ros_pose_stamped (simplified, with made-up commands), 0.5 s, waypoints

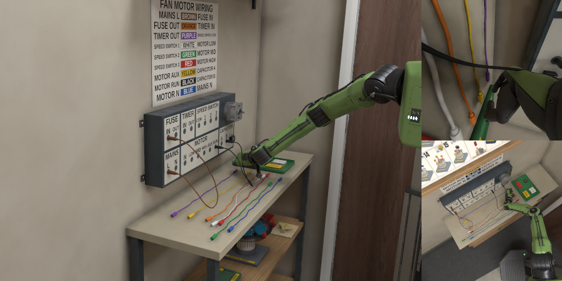R 110 -799 30, -71 -47 -52, 54 -84 3, 11, tips 18 28 107, 18 66 108, 6 43 74, -10 41 66. Base. Camera 1312 668 647, -54 -80 -25, -83 56 2
pose: {position: {x: 0.1097, y: -0.7992, z: 0.0305}, orientation: {x: 0.840, y: 0.237, z: -0.464, w: 0.150}}
gripper: {position: 0.0115}
thumb: {thumb_x: 0.0176, thumb_y: 0.0281, thumb_z: 0.1065}
index: {index_x: 0.0178, index_y: 0.0658, index_z: 0.1076}
middle: {middle_x: 0.0061, middle_y: 0.0434, middle_z: 0.0743}
ring: {ring_x: -0.0098, ring_y: 0.0405, ring_z: 0.0663}
base: {forward: 0.0000, left: 0.0000, turn_left: 0.000}

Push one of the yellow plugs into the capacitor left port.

pose: {position: {x: 0.1070, y: -0.7970, z: -0.0014}, orientation: {x: 0.861, y: 0.247, z: -0.425, w: 0.134}}
gripper: {position: 0.0076}
thumb: {thumb_x: 0.0170, thumb_y: 0.0323, thumb_z: 0.1063}
index: {index_x: 0.0178, index_y: 0.0618, index_z: 0.1076}
middle: {middle_x: 0.0058, middle_y: 0.0440, middle_z: 0.0742}
ring: {ring_x: -0.0099, ring_y: 0.0405, ring_z: 0.0664}
